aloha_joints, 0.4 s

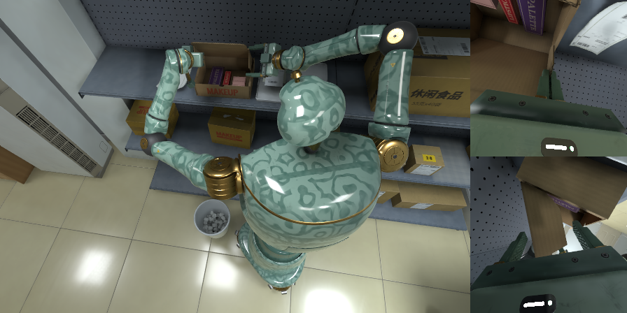R joints 139 13 -133 105 9 -15 -89, 546 67 1242, 58 70 -41, -74 24 -63, 90. L joints 69 49 -31 106 -151 96 172, 596 282 1260, 78 -24 -58, 28 96 -1, 2. Torso joints 385. Base. Camera -256 217 1932, 49 -3 -87, -15 -99 -5
[1.212, 0.853, -0.547, 1.845, -2.627, 1.683, 3.010, 0.02, 2.424, 0.235, -2.321, 1.832, 0.162, -0.262, -1.555, 0.82, 0.385, 0.000, 0.000, 0.000]

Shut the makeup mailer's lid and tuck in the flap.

[1.217, 0.852, -0.549, 1.837, -2.618, 1.694, 3.009, 0.20, 2.419, 0.199, -2.317, 1.799, 0.173, -0.258, -1.547, 0.58, 0.385, 0.000, 0.000, 0.000]
